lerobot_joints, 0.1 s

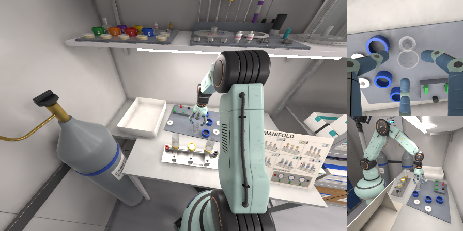R joints 29 32 99 3 45 -40, 447 -250 131, 0 0 -100, 99 16 0, 59, tips 0 -37 146, 32 18 147, -32 18 147. Torso joints 318. Base. Camera 41 170 724, 63 -35 -69, -48 -87 0
{"j1.pos": 29.1, "j2.pos": 31.6, "j3.pos": 99.5, "j4.pos": 3.0, "j5.pos": 45.3, "j6.pos": -40.4, "grip.pos": 41, "thumb_x.pos": 0.0, "thumb_y.pos": -37.5, "thumb_z.pos": 146.4, "index_x.pos": 32.2, "index_y.pos": 18.4, "index_z.pos": 146.6, "middle_x.pos": -32.3, "middle_y.pos": 18.4, "middle_z.pos": 146.5, "t1.pos": 317.9, "forward.pos": 0.0, "left.pos": 0.0, "turn_left.pos": 0.0}

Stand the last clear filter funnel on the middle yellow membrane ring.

{"j1.pos": 29.0, "j2.pos": 32.3, "j3.pos": 99.4, "j4.pos": 3.2, "j5.pos": 44.4, "j6.pos": -40.5, "grip.pos": 41, "thumb_x.pos": 0.0, "thumb_y.pos": -38.2, "thumb_z.pos": 146.0, "index_x.pos": 33.0, "index_y.pos": 18.8, "index_z.pos": 146.2, "middle_x.pos": -33.1, "middle_y.pos": 18.7, "middle_z.pos": 146.1, "t1.pos": 318.0, "forward.pos": -0.1, "left.pos": 0.2, "turn_left.pos": 0.0}
